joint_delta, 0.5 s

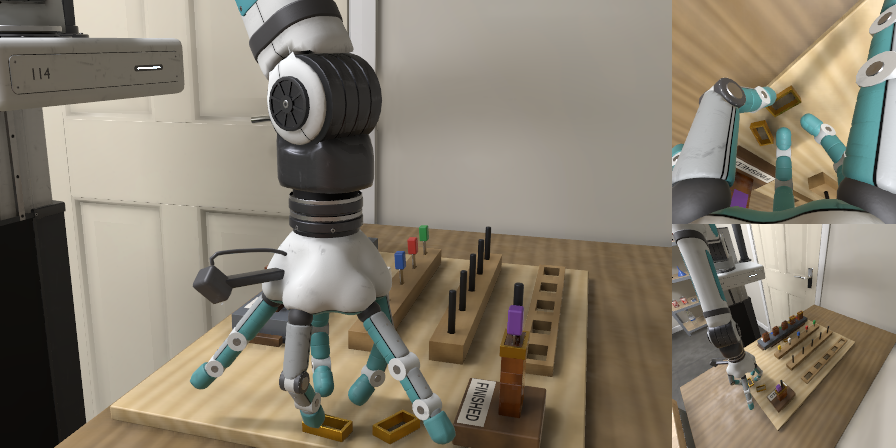R joints 16 55 95 0 30 -107, 593 -150 48, 1 0 -100, -1 100 0, 38, tips 0 -27 147, 108 -35 133, 16 22 146, -16 22 147, -113 -37 129. Torso joints 809. Base. Camera 853 -639 343, -44 86 -25, 89 46 -1

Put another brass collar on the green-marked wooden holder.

R503525486507493502488t500508500i504498495m497496500r504494500l500500500
